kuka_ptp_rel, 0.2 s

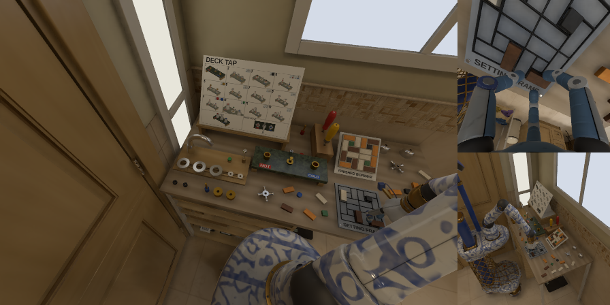R joints 48 37 3 110 0 34 43, 365 -307 37, 0 4 -100, 1 -100 -4, 37, tips 0 -26 147, 22 13 146, -23 13 147. Torso joints 585. Base. Camera 12 169 751, 58 15 -80, 25 -97 0

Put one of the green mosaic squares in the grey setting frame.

PTP_REL {A1 -1.57, A2 -2.34, A3 -0.27, A4 2.53, A5 0.02, A6 -0.67, A7 1.38}
GRIP(37.1)
